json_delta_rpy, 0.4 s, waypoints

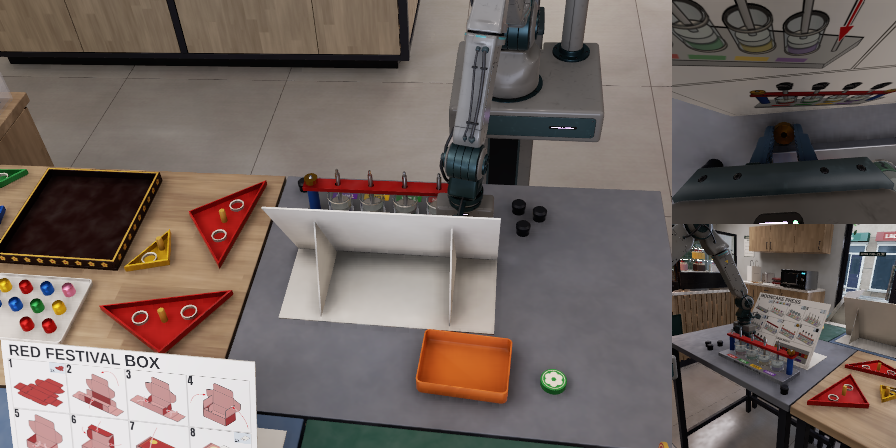R 527 -66 15, 0 0 -100, 2 -100 0, 27. Base. Camera 1676 6 1202, -69 -21 -69, -19 98 -10

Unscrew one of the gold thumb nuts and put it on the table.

{"arm": {"position": {"x": 0.0, "y": 0.1, "z": -0.1}, "rotation": {"roll": 0.0, "pitch": 0.0, "yaw": 0.1}, "grip": 0.42}}
